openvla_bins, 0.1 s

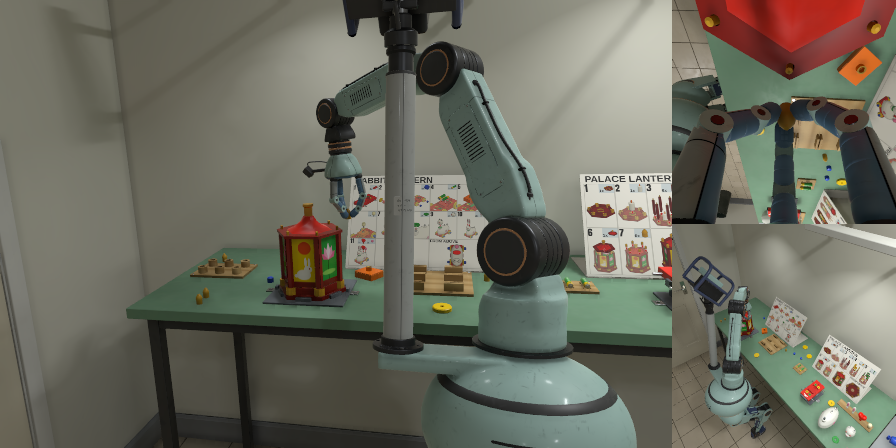R 30 -29 1317, 12 98 14, 65 -19 73, 9, tips 0 -11 145, 13 7 146, -10 6 145. Base. Camera 1274, -4 -98 -21

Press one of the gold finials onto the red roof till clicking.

123 128 129 128 130 129 32 128 128 128 128 128 128 128 128 128 128 128 128
